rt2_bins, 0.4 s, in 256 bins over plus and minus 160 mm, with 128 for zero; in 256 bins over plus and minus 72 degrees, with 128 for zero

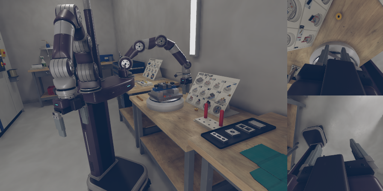R 270 -479 255, 0 0 -100, 0 -100 0, 94. L 456 442 145, -1 0 -100, -28 -96 0, 40. Base. Camera 783 -824 537, -48 83 -30, 87 48 -6

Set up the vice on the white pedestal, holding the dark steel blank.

0 128 128 128 128 128 128 0 175 117 79 128 128 178 146 128 128 128
